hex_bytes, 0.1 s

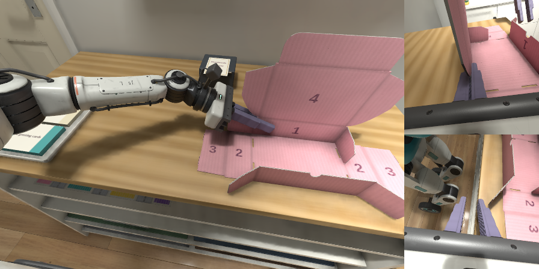R 386 345 72, -66 74 11, 16 0 99, 26. L 174 344 341, 92 37 -15, -16 0 -99, 1. Base. Head 10 48. Camera 380, 0 74 67, 100 0 0

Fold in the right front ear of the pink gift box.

8088DA808800800800CBC800800800800800800FFF800800800800800
